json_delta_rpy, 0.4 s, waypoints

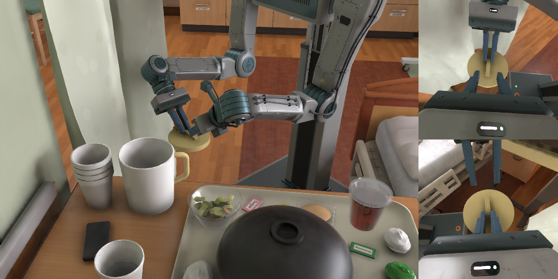R 517 -22 804, 0 72 -69, 100 0 0, 11. L 516 55 838, 0 -73 -69, -100 0 0, 40. Camera 1139 899 1506, -51 -65 -56, -79 62 -1

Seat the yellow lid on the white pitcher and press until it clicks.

{"right": {"grip": 0.00}, "left": {"position": {"x": -0.4, "y": -21.5, "z": -24.4}, "rotation": {"roll": -0.9, "pitch": -0.1, "yaw": 0.0}}}
